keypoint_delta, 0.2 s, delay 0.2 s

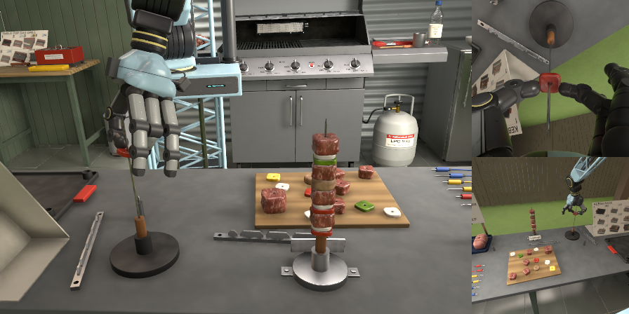R -204 249 653, -27 93 -24, 67 0 -74, 27, tips 0 -28 158, 30 94 176, 0 23 160, -30 95 176. Base. Camera 1278, -2 38 92, 100 5 0

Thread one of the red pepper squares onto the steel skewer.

R514576513485485467465485489t500503499i500500500m500493497r500500500 B500500500
